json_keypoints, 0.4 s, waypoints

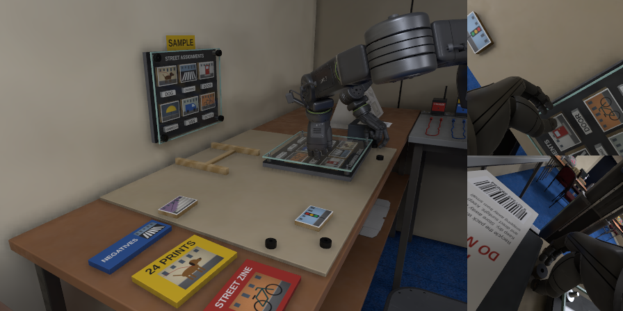R 342 -176 22, 0 0 -100, -99 10 0, 31, tips 13 18 104, 20 61 105, 5 61 105, -9 34 56, -18 33 50. L 429 207 100, 13 -79 -61, 15 -59 79, 14, tips 13 -26 104, 20 -52 105, 6 -53 106, -8 -34 55, -18 -33 50. Base. Camera 133 1096 394, 51 -79 -32, -84 -54 -2
{"right": {"points": [342.2, -175.8, 142.3, 367.4, -178.3, 22.3, 316.9, -173.1, 22.3], "thumb": [12.6, 17.7, 104.3], "index": [19.8, 60.8, 105.3], "middle": [5.5, 61.2, 105.3], "ring": [-8.7, 33.8, 55.5], "little": [-18.3, 32.9, 50.1]}, "left": {"points": [413.7, 301.1, 172.3, 431.8, 196.9, 113.2, 426.8, 217.0, 86.1], "thumb": [12.8, -25.9, 104.3], "index": [20.2, -52.4, 105.0], "middle": [5.7, -52.7, 105.5], "ring": [-8.5, -33.9, 55.3], "little": [-18.0, -32.9, 50.2]}, "base": [0.0, 0.0, 0.000]}

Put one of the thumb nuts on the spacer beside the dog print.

{"right": {"points": [342.2, -176.0, 142.4, 362.1, -178.0, 22.4, 322.1, -173.9, 22.4], "thumb": [12.6, 22.7, 104.4], "index": [19.9, 55.5, 105.4], "middle": [5.5, 54.2, 105.5], "ring": [-8.7, 33.4, 55.0], "little": [-18.1, 33.0, 50.2]}, "left": {"points": [413.8, 301.0, 172.5, 431.9, 196.8, 113.4, 426.8, 216.8, 86.3], "thumb": [13.1, -25.6, 104.3], "index": [20.2, -52.5, 105.1], "middle": [5.5, -53.2, 105.5], "ring": [-8.5, -34.1, 54.9], "little": [-17.8, -33.0, 50.3]}, "base": [-0.1, 0.0, 0.000]}
